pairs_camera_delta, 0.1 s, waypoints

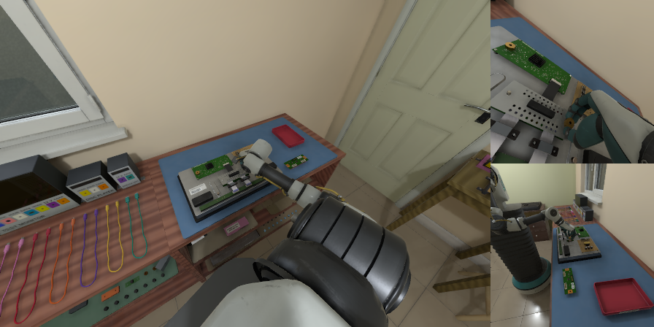R 1 22 840, 0 70 72, -43 -65 63, 13, tips 16 32 124, 24 61 125, 6 60 124, -10 42 57, -22 42 51. Base. Head -46 46. Camera 713, 0 -69 -72

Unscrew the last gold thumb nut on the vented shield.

position x=+0 y=-1 z=+0 rotation rx=+0.3 ry=-19.5 rz=-19.9 grip=-13 thumb thumb_x=+0 thumb_y=+17 thumb_z=-6 index index_x=-2 index_y=-8 index_z=-3 middle middle_x=+0 middle_y=-6 middle_z=-2 ring ring_x=-1 ring_y=+1 ring_z=-1 little little_x=+0 little_y=+0 little_z=+0 | base forward=+0 left=+0 turn_left=+0.0 | head pan=+0.8 tilt=-0.1
